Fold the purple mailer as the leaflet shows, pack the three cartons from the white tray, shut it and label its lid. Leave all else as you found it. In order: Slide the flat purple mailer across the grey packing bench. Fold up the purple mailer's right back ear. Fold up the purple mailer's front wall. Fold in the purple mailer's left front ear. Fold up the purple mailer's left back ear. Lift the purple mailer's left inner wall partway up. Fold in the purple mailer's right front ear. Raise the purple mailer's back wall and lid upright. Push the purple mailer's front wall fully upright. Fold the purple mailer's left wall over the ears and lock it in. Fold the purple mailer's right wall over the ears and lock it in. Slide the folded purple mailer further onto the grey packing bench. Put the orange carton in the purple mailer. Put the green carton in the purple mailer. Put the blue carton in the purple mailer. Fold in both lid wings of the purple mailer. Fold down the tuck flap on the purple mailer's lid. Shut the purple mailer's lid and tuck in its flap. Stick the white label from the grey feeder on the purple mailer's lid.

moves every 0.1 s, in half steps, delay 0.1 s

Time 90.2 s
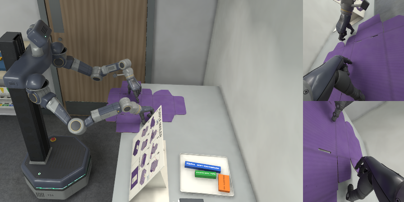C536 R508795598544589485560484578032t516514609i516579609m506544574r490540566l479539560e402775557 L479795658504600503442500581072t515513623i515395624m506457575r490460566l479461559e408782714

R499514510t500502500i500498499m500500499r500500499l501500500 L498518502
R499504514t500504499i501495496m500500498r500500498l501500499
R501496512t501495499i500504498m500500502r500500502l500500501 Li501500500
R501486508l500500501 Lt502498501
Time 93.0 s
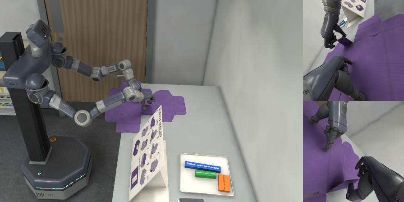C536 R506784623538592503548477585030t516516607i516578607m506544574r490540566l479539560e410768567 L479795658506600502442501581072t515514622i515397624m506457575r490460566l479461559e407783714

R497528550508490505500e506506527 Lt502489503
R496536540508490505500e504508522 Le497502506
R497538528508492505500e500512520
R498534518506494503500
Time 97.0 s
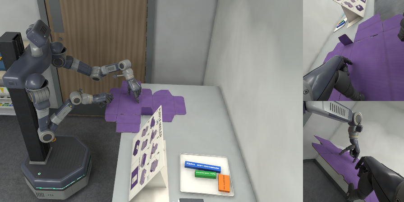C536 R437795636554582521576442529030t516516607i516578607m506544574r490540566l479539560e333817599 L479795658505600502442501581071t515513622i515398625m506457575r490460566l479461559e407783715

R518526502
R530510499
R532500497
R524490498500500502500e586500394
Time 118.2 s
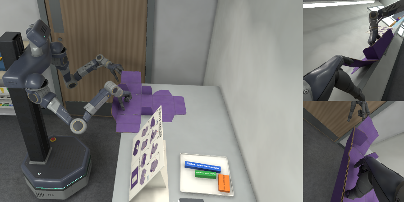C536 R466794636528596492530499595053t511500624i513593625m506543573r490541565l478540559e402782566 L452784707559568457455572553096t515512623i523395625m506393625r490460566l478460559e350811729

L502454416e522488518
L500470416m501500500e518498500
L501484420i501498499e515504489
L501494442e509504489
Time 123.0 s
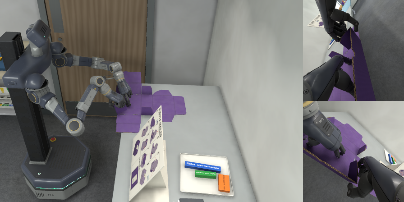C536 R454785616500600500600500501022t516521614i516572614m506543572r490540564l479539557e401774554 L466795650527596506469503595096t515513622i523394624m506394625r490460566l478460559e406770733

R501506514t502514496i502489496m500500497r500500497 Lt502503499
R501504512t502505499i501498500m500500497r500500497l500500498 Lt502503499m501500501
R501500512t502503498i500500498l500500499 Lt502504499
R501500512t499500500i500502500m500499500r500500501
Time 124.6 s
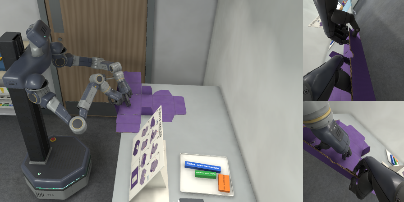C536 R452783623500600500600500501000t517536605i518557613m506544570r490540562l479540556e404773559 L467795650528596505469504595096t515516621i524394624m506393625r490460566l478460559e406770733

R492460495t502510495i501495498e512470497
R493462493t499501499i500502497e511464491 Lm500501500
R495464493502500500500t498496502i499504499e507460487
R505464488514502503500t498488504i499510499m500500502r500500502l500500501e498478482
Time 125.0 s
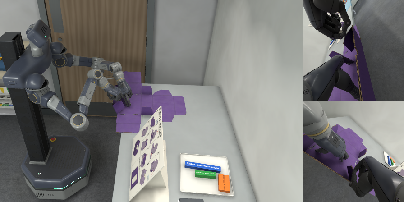C536 R451776623500600500600500501000t518541603i518557611m506543570r490540562l479540556e406768559 L467795650528596506468503595096t515516620i524395624m506393625r490460566l478460559e406770733

R518464482528504507500t499486503i499511498l500500502e488502481 Li503500500
R534472477533502509500t500488501m500500502r500500502l500499502
R550480477533502507500i500504498m500500503r500500502l500499502
R556488477533504507500t501498500i500500499l500500502
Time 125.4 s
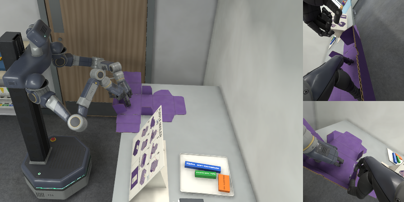C536 R456769619495598520600505500016t516526606i517569609m506543572r490540564l478539558e405766555 L467795650528596506468503595096t515516620i524394624m506393625r490460566l478460559e406770733

R557492475533504507500t501501500r500500502
R556492477533502507500
R554492479533502507500
R554492479533504507500
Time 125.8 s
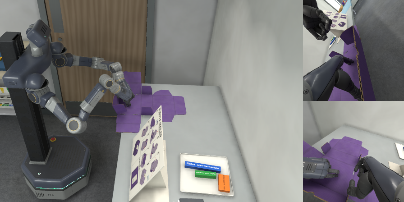C536 R468766615490589545599511500015t517525606i517569608m506543574r490540566l478539559e403771555 L467795650528596506468503595096t515516620i524394624m506393625r490460566l478460559e406770733

R554492479534504505500
R554494479534504505500
R550494479531504507500
R531496487520502504500
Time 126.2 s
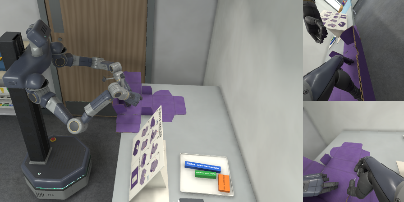C536 R480764611487574566599516501015t517526606i517569608m506543574r490540566l478539559e403772557 L467795650528596506468503595096t515516620i524394624m506393625r490460566l478460559e406770733

hold
hold
hold
hold
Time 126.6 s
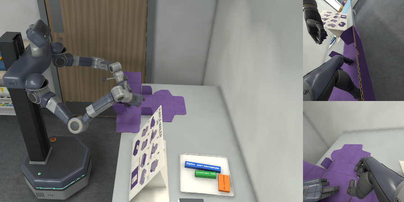C536 R483764611487570571599517501015t517526606i517569608m506543574r490540566l478539559e404772558 L467795650528596506468503595096t515516620i524394624m506393625r490460566l478460559e406770733

Rt500497505i500504506m500500505
Rt501488514i500515515m499502521 Li503500500
Rt502475517i504528516m498523542 Li503500499
Rt501470512i506530509m500555544 Li503499499
Rt498476504i505518502m501554528 Li503499499
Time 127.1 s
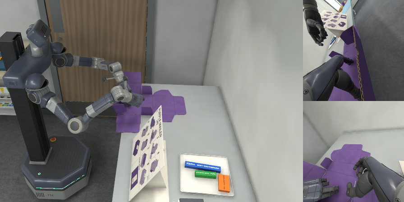C536 R483764611487570570599517501037t518514620i517585623m505546597r490540566l478539559e404772558 L467795650528596506468503595096t515516620i524394624m506393625r490460566l478460559e406770733

Ri504506500m502536510 Li503498499
Rt497494499i502503499m501518500 Lm500500501
Li503497499
Li503497498
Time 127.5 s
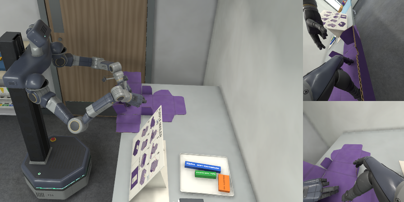C536 R483764611487570570599517501096t516490624i523604625m506601626r490540566l478539559e404772558 L467795650528596506468503595096t515516620i524394624m506393625r490460566l478460559e406770733

R504502500504500500500t500504501i500497500m500496499
R522512506516504501500i500497500m500495500 Li503497498
R539522514528506501500t500506501i500498500m500495500
R547526516532506501500m500496500 Li503496498
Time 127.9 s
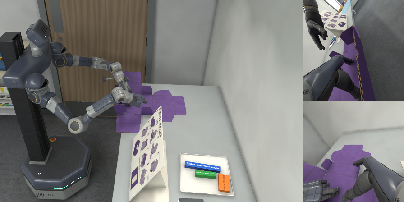C536 R485765611488566574598517501093t515491624i523598627m506602625r490540566l478539559e404773559 L467795650528596506468503595096t515516621i524394624m506393625r490460566l478460559e406770733

R547528514534506501500i501503498m500497500
R543530514534506499500i501504498
R537536511532506499500t500503500i501508498m500498500 Li503495497m500501500
R525552510520504500500t500508501i500505499m500496500r500501498l501500499
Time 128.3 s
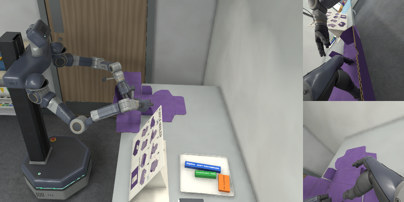C536 R495770615491545589598517502086t515495624i523595627m506599625r490540566l478539559e404779566 L467795650528596506468503595096t515516620i524394624m506393625r490460566l478460559e406770733

R515568507t500499500i500503498m500501500r499500500l501500500
R508564505m500502500 Li503494497
R502550504500502500500i500499499m500502500r500500501
R489530509500508500500 Lm500502501
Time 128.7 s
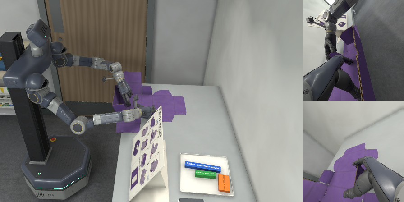C536 R500783617492537593598517502086t515497625i524598626m506598625r490540566l479539559e403784570 L467795650528596506468503595096t515516621i524393624m506393625r490460566l478460559e406770733

R479508514504512500500 Li503494497
R473482512506516501500
R467466509508518501500i499496501 Lt501501499m499502501
R459462504510512501500i498495502e467530489
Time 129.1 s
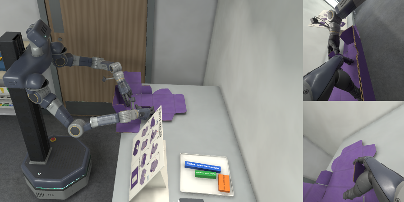C536 R497784619500534594598517493091t515495625i525602624m507601625r490540566l479539559e397791570 L467795650528596506468503595096t515516621i524393624m506393625r490460566l478460559e406770733

R452464502512504501500i499495501m499495501 Li503493496
R448470499512502501500i499496501m499492502 Lt500501500
R444478499510502501500i500499500m498489502
R440488500510500501500i500502500m497488502 Lm500503502
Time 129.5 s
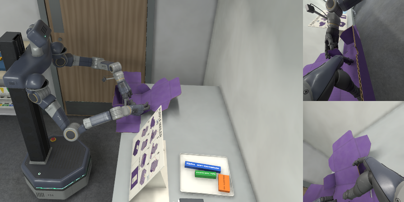C536 R488776620507527596598516489091t515495625i523596626m508606624r490540566l479539559e390797569 L467795650528596506469503595096t515516620i524393624m506393625r490460566l478460559e406770734

R440498498510500501500m496488502
R448508499512500501500m496489502
R458516498512498499500m495491501
R468518497510496499500 Lt501500499
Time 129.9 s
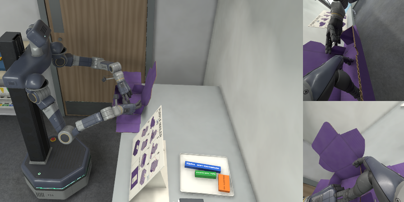C536 R476773619508519598598515489088t515495625i524598626m509597626r490540566l479539559e381805571 L466795650528596506469504595096t514516620i525391623m506394625r490460566l478460559e406770733

R476516496506494501500m495497500 Lt502500500i501496498
R486514497504496502500
Rm495500500 Li501497498
Rm494501500 L500518502508498505500
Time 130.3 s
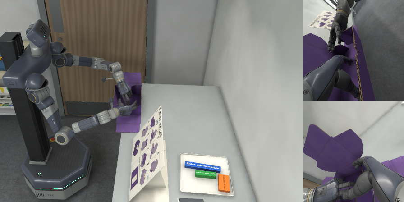C536 R471774619507514599599512492086t515495624i524598626m508594626r490540566l479539559e376808572 L466795650528596506469504595096t514516620i525390623m506394625r490460566l478460559e406771733

Rm494501499 Li500497498
Rm494501499 Li500497498m501502501
Rm494501499 Li500498498
Rm494502500
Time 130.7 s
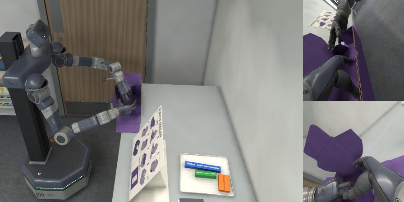C536 R471774619507513599599511492087t515495624i524598626m507595625r490540566l479539559e376808572 L466795650528596506468504595096t514516620i525391623m506394625r490460566l478460559e406770733

hold
Rm493502500 L500514502m502502501
R502510496499498510500m493502500 L500486504504496504500i500498499
R503508492501496514500 L499450506498494504500
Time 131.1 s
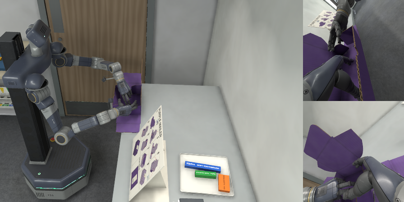C536 R471774619506514599599511492088t515495624i524598626m507597625r490540566l479539559e376808572 L466795650528596506468503595096t515516620i525391623m506393626r490460566l478460559e406770733

R501510492m493503500 L497416506492494499500t500499502i500499500m500501500
R498512496501498510500 L493402505490494499500t499497502i499501500m499499499e511456507
Rm493504500 L493402505488492499500t499497502i499502501m499498499e509454509
L490408501488492497500t500493502i500505501m499502499e507462507
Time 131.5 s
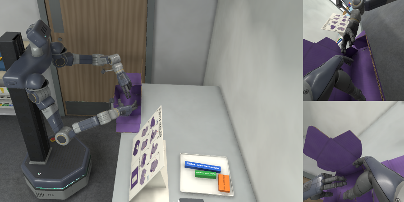C536 R471774617504513599599514494088t515495624i524598626m507597626r490540566l479539559e377807571 L466777651527596501464509593096t515514622i524393624m507395626r490460566l478460559e408764734

Rm493504499 L463436491488492497500t500487502i500510502m500511500e499484510
L428472479486492499500m500511500e489508515
L410498474486492499500t500494500i500506500m500505500e482524516
L406510471488494499500t500498500i500502500m500501500e483530512
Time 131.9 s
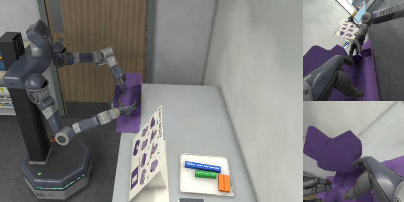C536 R471774617504513599599514494088t515495624i524598626m507598625r490540566l479539559e377807571 L455765648529595493458519589083t515502624i524403626m506405625r490460566l478460559e407760737

L408520469486494499500t500490501i500506501m500505500r500500499l501500499e483536506
L416534470484492497500t500499500i500502500m500501500r500500501l501501501
L446560473480490494500
Rr499500500 L478582476475488492500r500500501l500500501
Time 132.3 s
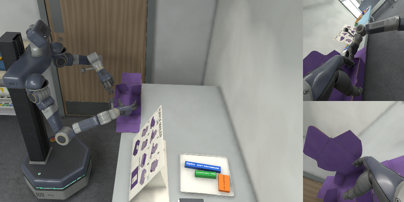C536 R471773617504514599599514494088t515495624i524598626m507598625r490540566l479539559e377807571 L436771642533593484454531583075t515497625i524407626m506407625r490460566l479461559e403769739

L506578480477490490500i500499500
R502514500499500506500m492504500 L528560482481492492500t500501500e440572492
R500520500498500496500 L545534488490494495500e476528494
R498526500500500482500m492503499 L551512495498498498500e506496497
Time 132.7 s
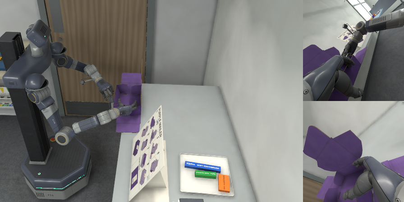C536 R471774617504514599599513494089t515495624i524598626m506598626r489540566l479539559e377807571 L439786637540587472450546573080t515500624i524406626m507406625r490460566l479461560e389790738

R498530500500500476500m493503499 L534500499
R500530500498500476500 L510500503
R500524500499502486500r501500500 L482504524496498498500m499499500
L459506548490496495500
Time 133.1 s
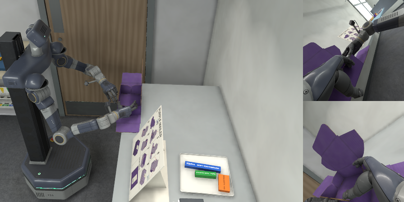C536 R470777618507514599599491494089t518495625i524598626m505599625r489540566l479539559e373810575 L444787637541587471450547573080t515500624i524406626m507406625r490460566l479461560e390789737

Rt496503501m499500500 L461504571489494493500e393534546
Rt496508501i500498500m500496500r500500498l500500499 L480504588489494493500e386512558
Rt496512501i500496501m501494500r500500497l500500497 L493506596489496493500e384488563
Rt496513501i500495501m499493500 L497508596489496493500e390466564
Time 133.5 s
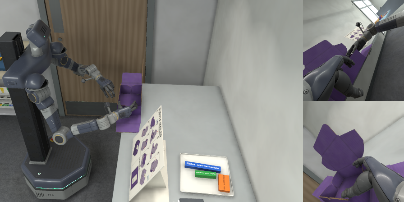C536 R470777618508514599599491493084t520498625i523597626m508598625r490540565l479539559e372811575 L438788654547581465451557566080t515500624i524406626m506406625r490460566l479461560e368795747

Rt495507500m498496500r500500497l501500497 L497508596491496493500e399440567
Rt494500500i500499500m498499500r500500497 L497506594491496493500e412414566
Rt494496499i500501499m498501500l500501498 L500508584490494495500e427424547
Rt494495499i500503499m498502500r500500497l500501498 L501508570490494497500e436468514
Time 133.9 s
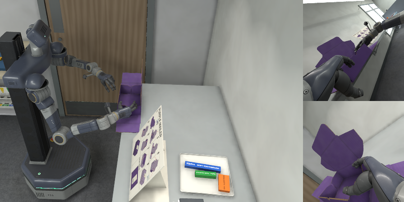C536 R470777618508514599599491493075t521504626i523594626m509595625r490540561l479540555e372811575 L438789677553575461452565559080t515500624i524406626m506406625r490460566l479461560e341779763

Rt494494499r499501498 L502508564492496495500e436524478
Rm497502500r499501500l500500501 L503512571493496493500
Rt494495499i500502499r500501502l500499502 L504516583491496493500e442572432
Rr500500503l500499503 L505516581489498493500e460518474
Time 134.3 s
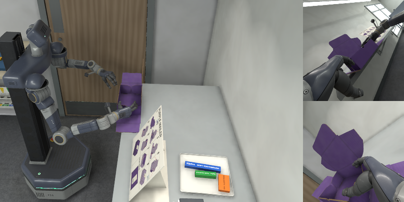C536 R470777618508514599599492493081t521500625i524596626m509597625r490541560l479540554e372811575 L439792691557570458452570553080t515500624i524406626m506406625r490460566l479461560e330786758

Ri500501500 L505514573491498493500e477456526
Rr500500502 L506514569493496493500e488434543
Rr500500502l501500501 L506514567492496495500e493448531
Rl501500501 L505510555492496495500e497472516
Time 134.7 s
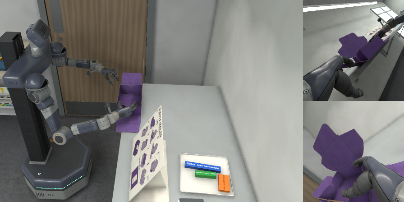C536 R470777618508514599599492493084t521498625i524598625m509598625r490541563l478540557e372811575 L440795708562564455455576546080t515500624i524406626m506406625r490460566l479461560e323782758

R500512498t494498500 L503504528e499488506
Rl500500501
hold
Rr500500501
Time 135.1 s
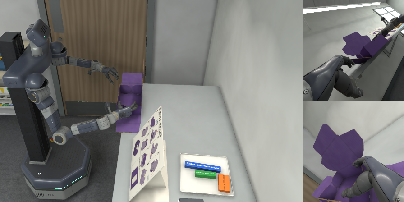C536 R470777618508514599599491493086t521497625i524597626m509598625r490541564l479539558e372811575 L441796714564562454455578543080t515500624i524406626m506406625r490460566l479461560e323778760

hold
Rt495501499
Rr500500499 L498498496
Rl500500499
L498500498
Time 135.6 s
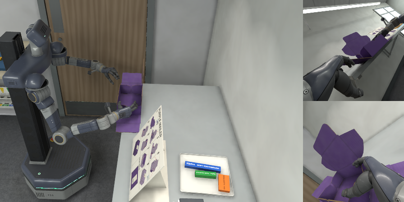C536 R470777618508514599599491493084t521499625i524597626m509598625r490541565l479539558e372811575 L441796713564562454455578543080t515500624i524406626m506406625r490460566l479461560e323778760

Rt494498500
hold
hold
Rl501500501 L516498499
R498510502r500500501 L542500502500502500500e542524500
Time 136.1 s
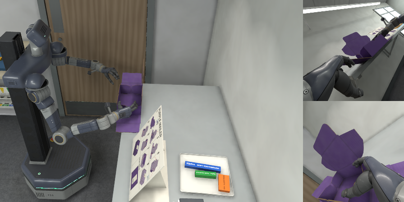C536 R470777618508514599599491493085t521497625i524597626m509598625r490541564l478539558e372811575 L441796714564562454455578543080t515500624i524406626m506406625r490460566l479461560e323778760

L566496500e565538496
Rt494499500 L581488497t500498500i500501500m500502500e581536495
L563466488506502501500t500496500e570508504
L530442477512506503500t500499500i500500499m500501500e548472521
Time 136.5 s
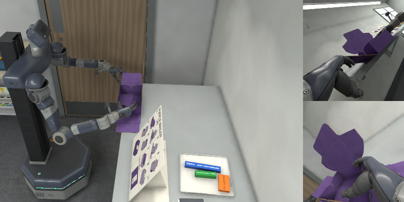C536 R470777618508514599599492493086t521497625i524597626m509598625r490540565l479539558e372811575 L456794713562562453456578544078t515500624i524406626m506407625r490460566l479461560e336784760

L509430467514508505500t500499500i500501500m500501500e537446534
Rt494501500 L506432458514508505500t500489501i500505501m500506500r500500498l500500499e537430538
Rt494502500i500499500m497498501r500500499l500500499 L508438453510506501500t501478499i499510501m500511499r500500497l500500497e537434530
Rr500500498 L507448446506506497500t501470497i499515500m500515498l501500497
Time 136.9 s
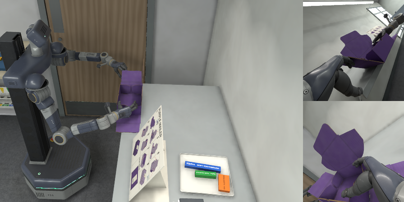C536 R470777618508514599599491493086t521497625i524597626m509598625r490541565l479539558e372811575 L459778704557569456456571555061t515488625i523412626m506413625r490460565l479461559e348770768

Rl500500498 L508456440504508496500t501474495i499515499m500514498r500500497
L508462436502508496500t499510500i501502499m500500501r500500502l500500502
Rt495499499i500501500m497499500 L508470434503508494500t499519502i501496500l500500502e544472502
L506478432503508494500i502493500e548470498
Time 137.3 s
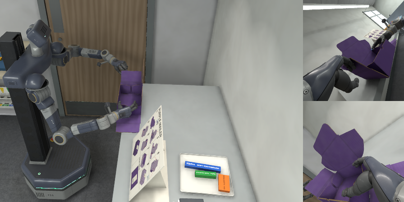C536 R470777618508514599599491493083t520499625i523596626m509598625r490540563l479539557e372811575 L461771693556569455461571559038t516475623i523423625m506422624r490460564l479461558e355764769

L508488434502516496500i501495500l500500501
Rt494498500l500500501 L512498439500528498500
R500512502500500502500r500500501 L515510447502536500500i500497500
L516518453506536503500
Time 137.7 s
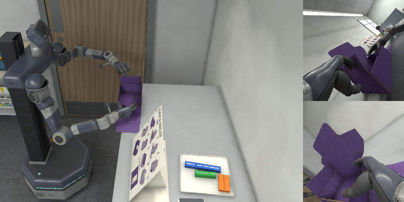C536 R470777618508514599599492493085t521498625i524597626m509598625r490540563l479539557e372811575 L463769679550568447473571566055t515488624i524419625m506418625r490460566l479461559e367763767

Rl500500501 L514526457512534503500e567498470
Rt494502500i500499500m497498500 L514534461516530503500e563486472
Rt495504500i500498500m497497500r500500499l500500499 L511538473522524504500e554472477
Rr500501498l501501498 L509538485528516505500t500499500i501500500
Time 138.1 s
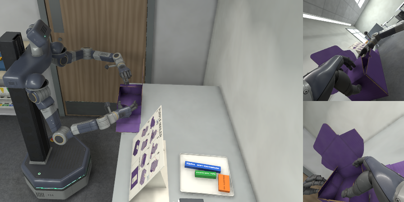C536 R470777618509514599599491493085t521497625i523597626m509598625r490540564l478539558e372811575 L466775670534575443489563577056t515489624i524416625m506418625r490460566l479461559e382764760

Rt494501500m497498500r500500497 L505526490532510501500i500502500
Ri500501500m497499500r500500498 L501512490532506499500i500499500
Rt494498499i500502500 L499504490530504499500t500495500i500502500m500502500
Rm497500500r500500501l500499501 L499504490530504499500t500492499i500503500m500504499r500500498l500500498e527436486
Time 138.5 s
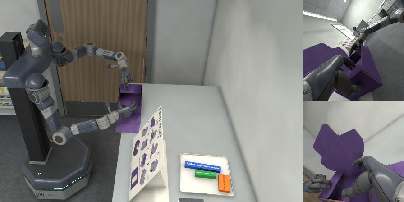C536 R470777618509514599599491493083t521499625i524597626m509598625r490541561l479540556e371811575 L466781669530587462495541591056t515488624i524416625m506419625r490460566l479461559e391751757

L499504492530504499500r500500497e526436484
Rt494498500r500500502 L497504490530506499500t500492500i500504500m500504500l501500497e524442480
Rl500500501 L497504490530506499500t500493500r500500497e524444476
L497504490530504501500t500493500i500503500r500500497l501499498e523444472
